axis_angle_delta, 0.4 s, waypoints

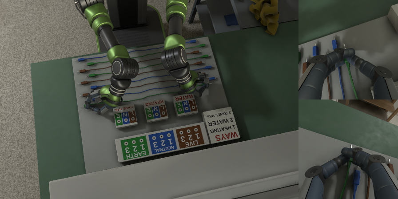R 613 -260 41, 0 -81 -59, -91 -24 33, 0, tips 0 -5 143, 12 -3 142, -12 12 147. L 614 219 41, -1 72 -70, 92 -27 -29, 0, tips 0 5 142, 12 3 141, -12 -12 146. Base. Camera 899 -114 992, -27 9 -96, 20 98 4

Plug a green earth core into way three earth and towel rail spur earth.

right position: -0.1 0.2 1.4; thumb: 0.0 1.0 -0.5; index: 0.0 -0.2 -0.2; middle: 0.0 -2.1 -1.0
left position: 0.0 -0.2 1.5; rotation: -0.40 -0.49 0.78 0.1; thumb: 0.0 -0.9 -0.3; index: 0.0 0.1 0.0; middle: 0.0 1.9 -0.9
